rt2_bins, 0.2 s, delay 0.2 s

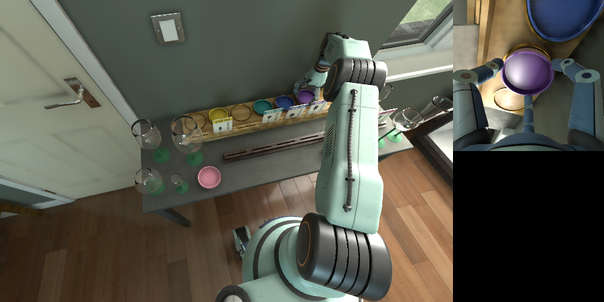R 581 -348 52, -2 0 -100, 100 -10 -2, 85, tips 0 -53 147, 43 24 146, -42 24 146. Base. Head -14 62. Camera 34 195 717, 45 -11 -88, -24 -97 0

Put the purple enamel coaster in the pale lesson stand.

0 128 128 128 128 128 128 129 128 128 128 128 128 128 128 128 128 128 128 128 128 128
